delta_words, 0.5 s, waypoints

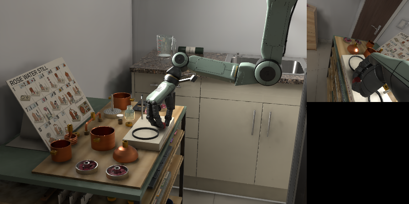R 38 578 1379, 9 99 -13, -86 1 -52, 14, tips 19 35 149, 31 66 149, 9 71 149, -14 51 68. Base. Camera 1504, 0 33 94, 100 -1 0

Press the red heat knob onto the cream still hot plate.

R down 20 tipright 1 close 14t505540483i496483492m498483492r500499500 B500500500
